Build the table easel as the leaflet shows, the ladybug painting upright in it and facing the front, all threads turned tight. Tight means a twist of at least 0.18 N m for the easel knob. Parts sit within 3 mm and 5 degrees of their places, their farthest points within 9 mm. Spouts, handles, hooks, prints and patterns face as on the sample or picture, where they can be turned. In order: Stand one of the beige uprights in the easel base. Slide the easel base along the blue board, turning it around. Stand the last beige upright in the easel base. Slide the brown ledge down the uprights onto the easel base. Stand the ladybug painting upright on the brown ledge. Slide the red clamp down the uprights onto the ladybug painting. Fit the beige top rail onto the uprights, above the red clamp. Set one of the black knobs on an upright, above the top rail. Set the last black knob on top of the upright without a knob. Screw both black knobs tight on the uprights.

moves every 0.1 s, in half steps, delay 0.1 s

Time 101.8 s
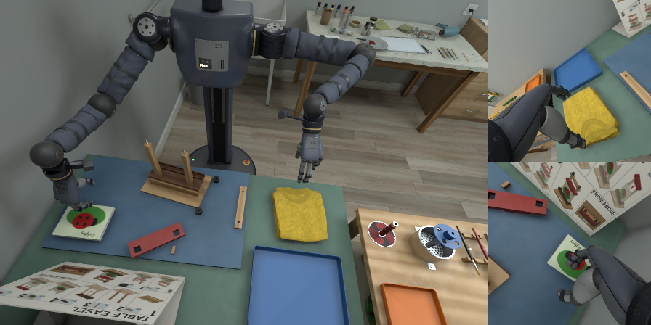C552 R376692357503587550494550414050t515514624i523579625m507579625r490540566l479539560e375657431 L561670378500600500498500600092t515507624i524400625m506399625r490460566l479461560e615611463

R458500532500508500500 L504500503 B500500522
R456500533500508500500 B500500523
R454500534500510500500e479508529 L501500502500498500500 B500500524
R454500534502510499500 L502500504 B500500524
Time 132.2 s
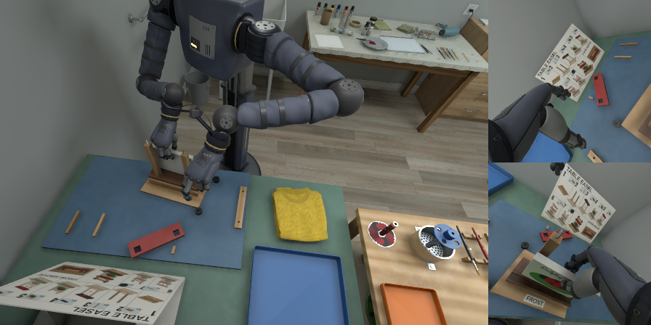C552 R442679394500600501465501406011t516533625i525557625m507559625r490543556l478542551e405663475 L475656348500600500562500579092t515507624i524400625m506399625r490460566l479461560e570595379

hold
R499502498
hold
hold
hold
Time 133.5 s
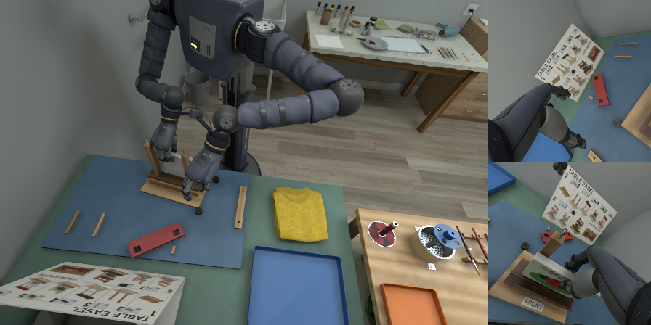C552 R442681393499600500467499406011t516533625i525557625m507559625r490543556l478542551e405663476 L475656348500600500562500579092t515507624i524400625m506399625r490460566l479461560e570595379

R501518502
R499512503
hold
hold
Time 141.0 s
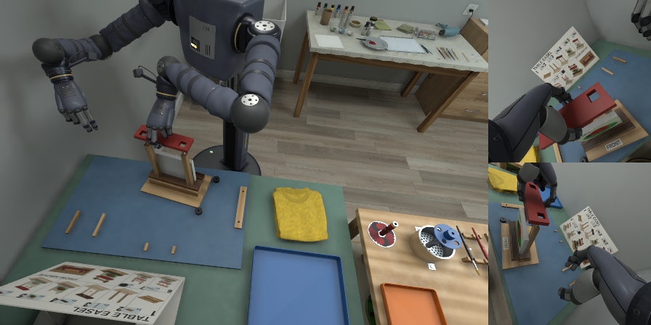C552 R379648401500600500549500413044t515517625i524576626m507576625r490540566l478539560e362633493 L439652390500600500529500596050t516488624i524422625m506422625r490457556l478458551e509598363

L499524498499500498500
L502536499498498496500e490514503
L504540498496500497500e492510502
L502530499496500497500t501473495m499513496e494512501
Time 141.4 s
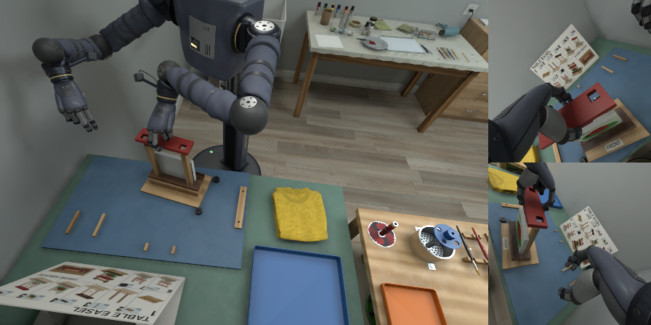C552 R379648401500600500549500413044t515517625i524576626m507576625r490540566l478539560e362633493 L439657390501600499528500596050t516487624i524422625m507422625r490457556l478458551e508601363

L500514500
Lt501474496i499513498m499513497
Lt501475496m500512497
hold
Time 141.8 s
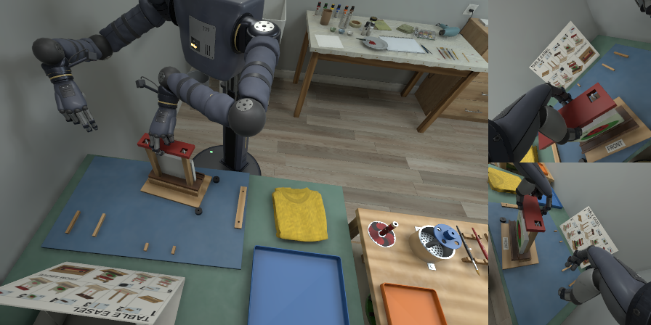C552 R379648401500600500549500413044t515517625i524576626m507576625r490540566l478539560e361633493 L439661390502600498528502596050t516488624i524422625m506422625r490457556l478458551e507602364

L500498500501500502500t501476496i499512498m500511497
L500500500504500503500
L501502502t502474495m499512497
L501506502
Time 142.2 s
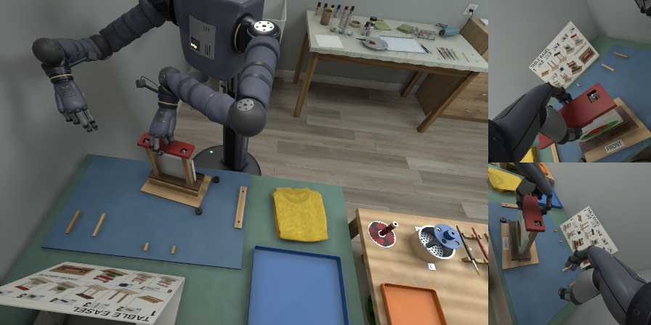C552 R379648401500600500549500413044t515517625i524576626m507576625r490540566l478539560e361633493 L439661390501600499528501596050t515488624i524422625m506422625r490457556l478458551e508602364

L500510500
L500514500t502473495i498513498m500513497
L500512500
hold
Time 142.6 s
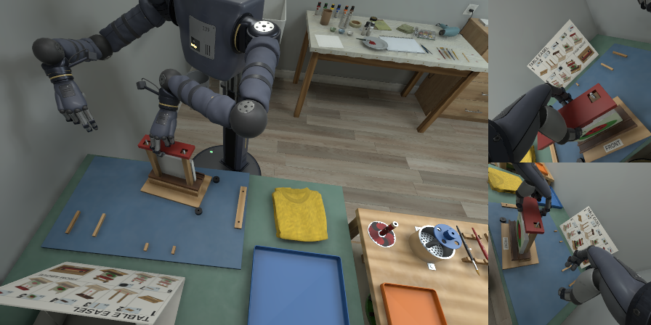C552 R379648401500600500549500413044t515517625i524576626m507576625r490540566l478539560e361633493 L439663390501600499528500596050t516488624i524422625m506422625r490457556l478458551e508604364

hold
hold
L501530502
L498560501499502498500
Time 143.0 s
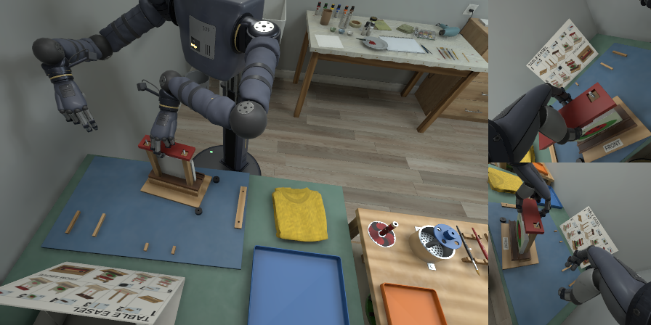C552 R379648401500600500549500413044t515517625i524576626m507576625r490540566l478539560e361633493 L439664390501600499528500596050t516488624i523422625m506422625r490457556l478458551e508604364

L500560500e494528506
L500540500e496512502
L500522500
L500510500
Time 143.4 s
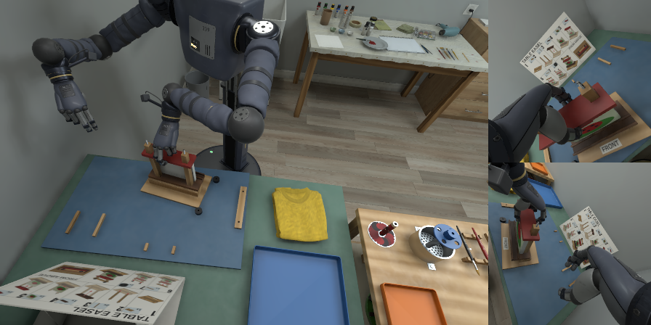C552 R379648401500600500549500413044t515517625i524576626m507576625r490540566l478539560e361633493 L439675390502600499529500596050t516488624i523422625m506422626r490457556l478458551e507609365

L500506500
L499506498
L499504498
hold
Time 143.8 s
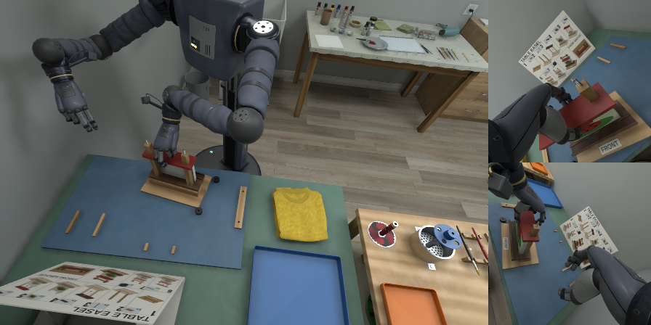C552 R379648401500600500549500413044t515517625i524576626m507576625r490540566l478539560e362633493 L439677390502600499529500596050t516488624i523422625m506422626r490457556l478458551e507610365

hold
Lt500486498i500507499m500507498
Lt499500500i500501500m500501500
Lt500501500i500498500m500499500
L502494499t500502500i500497500m500497500
L502468499500498500500t500503500i500496500m500496500
L503442494500492500500t500506500i500492500m500491500r500501502l500501501
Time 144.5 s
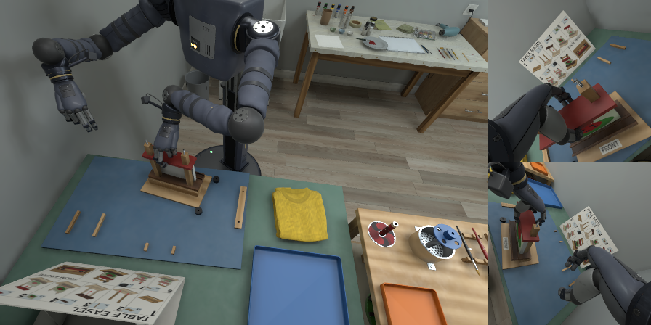C552 R379648401500600500549500413044t515517625i524576626m507576625r490540566l478539560e362633493 L439676390502600499529500596056t515491624i524420625m506420626r490457556l478458551e507610365

L511448469500480500500t500507500i500491500m500491500r500503503l501503503
L520468444500470500500t500504500r500501505l501502505
L524486430500466500500t500501500r500501504e533486494
L528498426500464500500t500499500e532492496
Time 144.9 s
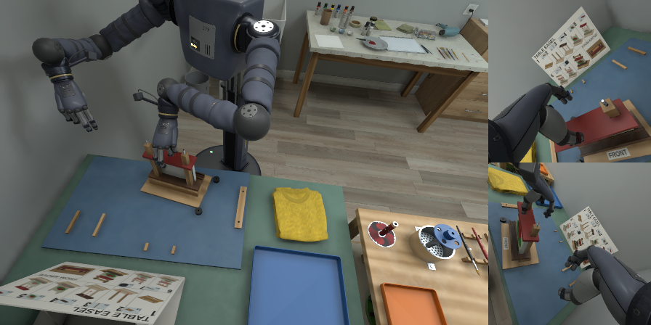C552 R379648402500600500549500413044t515517625i524576626m507576625r490540566l478539560e362633493 L442666381502600499513500599071t515497624i524411625m506411626r490459560l479461554e510606364

L528508426500462500500r500500502l500499503e530498497
L527512429500464500500r500500502e527504499
L528516430500464500500r500500502l500500503e527506499
L530518429498464501500r500500502e521504500
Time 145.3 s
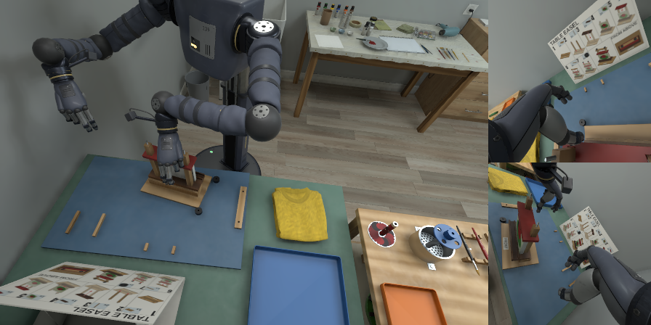C552 R379648401500600500549500413044t515517625i524576626m507576625r490540566l478539560e362633493 L448668366502600500486500599070t515496624i524411625m506411626r490459563l478460558e517605363

L531522431498464501500r500500502
L530526434500464500500r500500502
L531530436500464500500
L533534439498464501500r500501501
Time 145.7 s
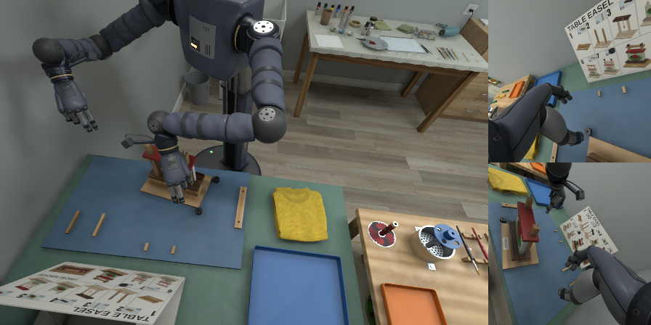C552 R379648401500600500549500413044t515517625i524576626m507576625r490540566l478539560e362633493 L454673351501600501459500591070t515496624i524410625m506411626r490459565l478461559e521607363

L536538444498464501500
L537544451500464500500
L536554462500464500500e496524505
L538562477498464501500e496524505
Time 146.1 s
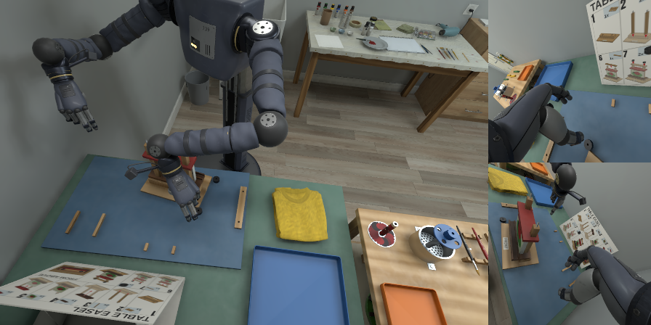C552 R379648401500600500549500413044t515517625i524576626m507576625r490540566l478539560e362633493 L462682339501600501436500577070t515496624i524410625m506411626r490460566l478461559e523612364

L534564500498464501500
L529564521500464500500
L524560540500464500500
L518552550500462500500
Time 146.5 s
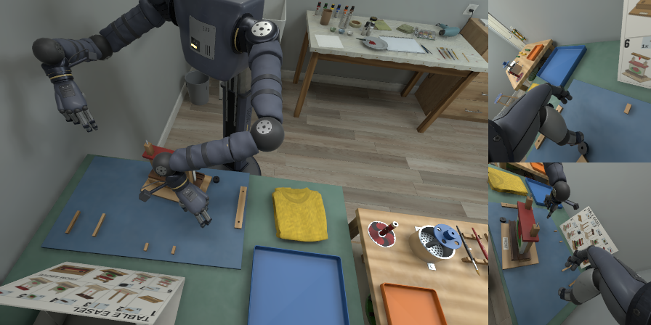C552 R379648401500600500549500413044t515517625i524576626m507576625r490540566l478539560e361633493 L469696340500600501418500557070t515496624i524410625m506411626r490460566l478461559e522618366

L511544553500464500500
L508534548500466500500
L504518528500478500500
L501506511
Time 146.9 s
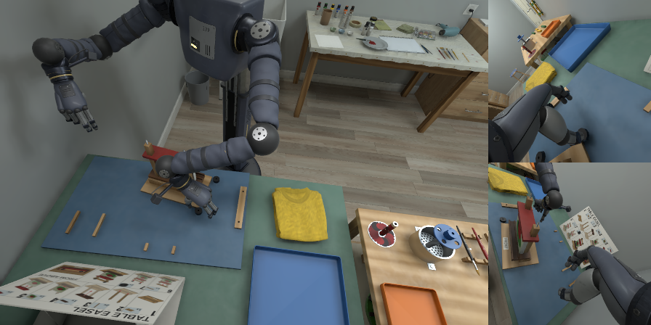C552 R379648401500600500549500413044t515517625i524576626m507576625r490540566l478539560e361633493 L471705351500600500406500534070t515496624i524410625m506411626r490460566l478461559e520626368

hold
hold
B499500501
B494500511
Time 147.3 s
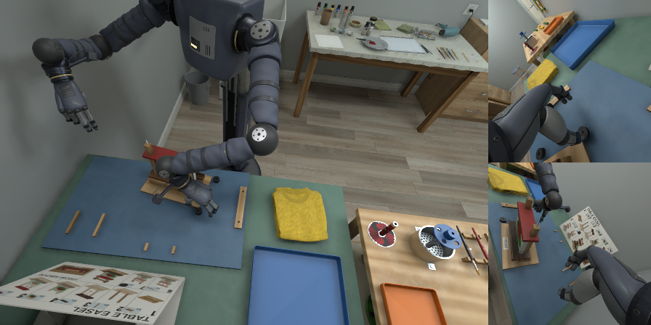C552 R379648401500600500549500413044t515517625i524576626m507576625r490540566l478539560e361633493 L471705351500600501406500533070t515496624i524410625m506411626r490460566l478461559e520627369

B484500528
R505498502 L505498502 B473499546
R511494503 B468498556
B468498556
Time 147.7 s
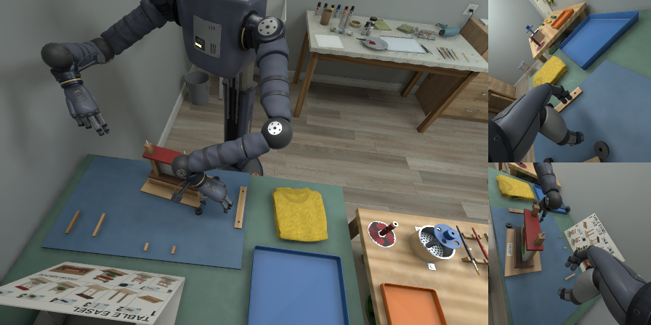C552 R392649398500600500557500418044t515517625i524576626m507576625r490540566l478539560e366633489 L489705356500600501403500524070t515496624i524410625m506411626r490460566l478461559e532627376

B474499544
B484500525
hold
R489506497 L490502494
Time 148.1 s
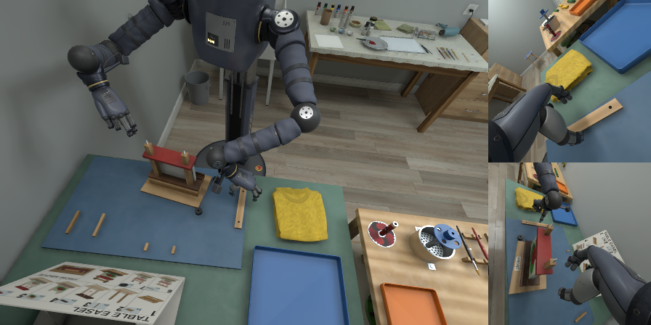C552 R410648396499600499566500425044t515517625i524576626m507576625r490540566l478539560e374633481 L511705366499600500401499513070t515496624i524410625m506411626r490460566l478461559e554627393

L495502496
hold
hold
hold
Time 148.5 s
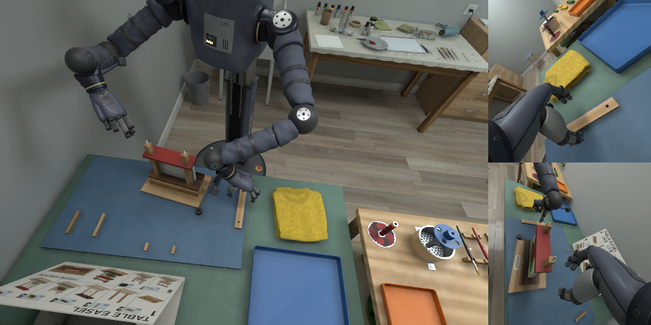C552 R409649396500600500566500425044t515517625i524576626m507576625r490540566l478539560e373633482 L510705365500600501401500514070t515496624i524410625m506411626r490460566l478461559e553627392

hold
hold
hold
hold
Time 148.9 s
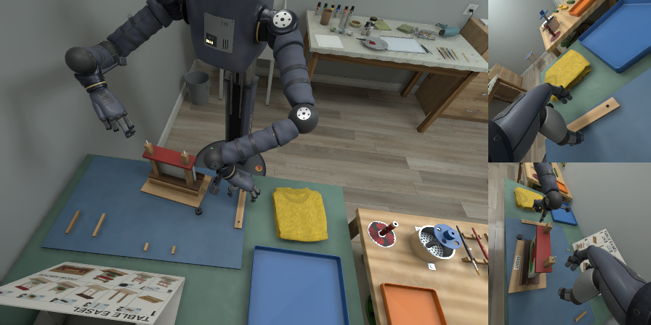C552 R409649396500600500566500425044t515517625i524576626m507576625r490540566l478539560e373633482 L510705365500600501401500513070t515496624i524410625m506411626r490460566l478461559e554627393

R481496494500508500500 L502530499t500493500i500508500m500507500
R457492487500516500500 L502556499t500488500i500512500m500512500
R438490481500518500500 L502546499t500488500i500512500m500512500
R430490479500518500500 L499520498t500496500i500502500m500502499
